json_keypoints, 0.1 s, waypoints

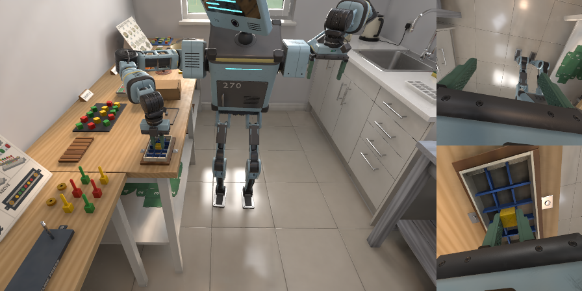R 499 -357 32, 0 -1 -100, -6 100 -1, 24. L 332 320 299, 0 0 -100, 0 -100 0, 110. Base. Camera 1331 -52 675, -80 -5 -60, -6 100 1
{"right": {"points": [499.1, -355.3, 152.4, 500.0, -379.2, 32.7, 497.6, -334.8, 32.1]}, "left": {"points": [332.0, 319.9, 419.0, 332.0, 254.8, 299.1, 332.0, 384.8, 299.0]}, "base": [0.0, 0.0, 0.000]}

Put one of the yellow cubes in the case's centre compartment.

{"right": {"points": [498.8, -355.3, 152.4, 500.0, -384.3, 32.8, 497.0, -329.9, 32.0]}, "base": [-0.2, 0.0, 0.000]}
